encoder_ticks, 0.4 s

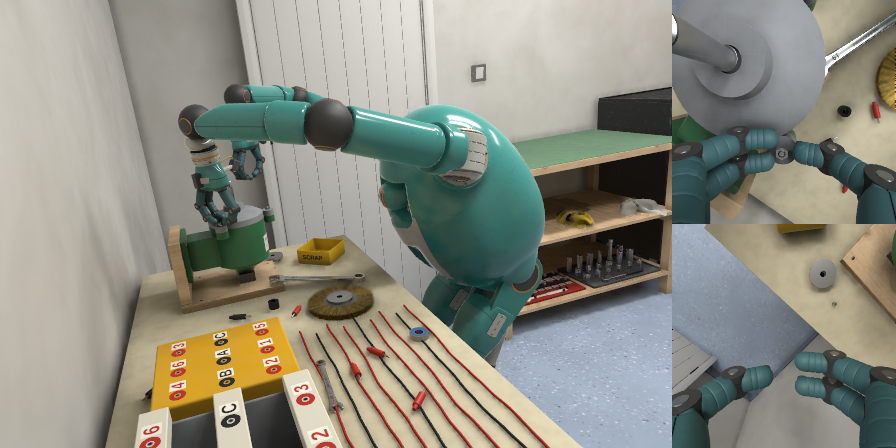R joints 136 83 -88 103 113 -96 5, 486 -261 1015, -1 -1 -100, 72 70 -1, 17, tips 0 -18 129, 12 17 130, -12 16 131. L joints 133 45 -90 63 -62 91 169, 600 70 986, -6 -11 -99, -55 83 -6, 12, tips 0 16 129, 12 -13 129, -12 -15 131. Torso joints 376. Base. Camera 631 1170 1282, -25 -92 -29, -95 29 -12
3598,2987,1041,3218,3338,953,2106,17,0,-18,129,12,17,130,-12,16,131,3566,2556,1022,2760,1344,3083,3975,12,0,16,129,12,-13,129,-12,-15,131,376,0,0,2048

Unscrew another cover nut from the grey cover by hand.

3598,2988,1041,3218,3338,952,2106,17,0,-18,130,12,17,131,-12,17,131,3547,2559,1064,2764,1313,3105,3639,16,0,16,129,12,-20,134,-12,-15,131,376,0,0,2048
